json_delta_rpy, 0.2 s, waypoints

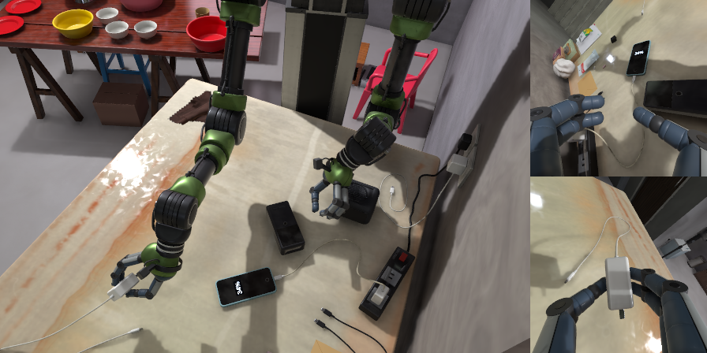R 758 -387 894, 39 -73 -56, -49 -68 55, 22, tips 0 -19 144, 12 19 146, -12 19 147. L 520 42 934, 76 -30 -58, -64 -50 -59, 35, tips 0 26 129, 12 -25 131, -12 -25 130. Base. Camera 1061 -23 1752, -62 -9 -78, -15 99 1

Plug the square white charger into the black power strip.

{"right": {"position": {"x": -31.9, "y": 10.3, "z": 15.0}, "rotation": {"roll": -23.7, "pitch": 24.3, "yaw": 30.0}, "grip": 0.06, "thumb": {"thumb_x": 0.0, "thumb_y": 27.3, "thumb_z": -13.1}, "index": {"index_x": 0.0, "index_y": -22.9, "index_z": -9.9}, "middle": {"middle_x": 0.0, "middle_y": -22.3, "middle_z": -9.3}}, "left": {"position": {"x": -0.1, "y": 0.1, "z": 0.0}, "rotation": {"roll": -0.1, "pitch": -0.5, "yaw": -0.2}, "grip": 0.28, "thumb": {"thumb_x": 0.0, "thumb_y": -0.1, "thumb_z": 0.1}, "index": {"index_x": 0.0, "index_y": -0.4, "index_z": -0.1}, "middle": {"middle_x": 0.0, "middle_y": -0.5, "middle_z": 0.1}}, "base": {"forward": 0.0, "left": -0.1, "turn_left": 0.0}}
